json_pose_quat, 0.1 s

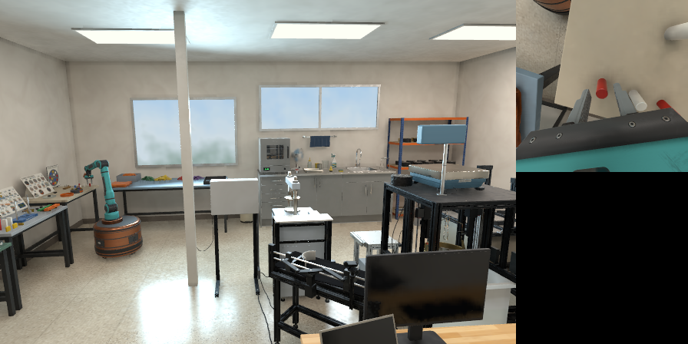R 389 -568 48, -1 0 -100, 95 33 -1, 42. Base. Camera -508 4426 897, -33 -93 -16, -94 33 -1
{"arm": {"position": [0.389, -0.568, 0.048], "rotation": [0.002, -0.581, -0.814, 0.002], "gripper": 0.042}, "base": [0.000, 0.000, 0.000]}

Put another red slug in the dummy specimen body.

{"arm": {"position": [0.389, -0.568, 0.047], "rotation": [-0.001, -0.581, -0.814, 0.000], "gripper": 0.014}}
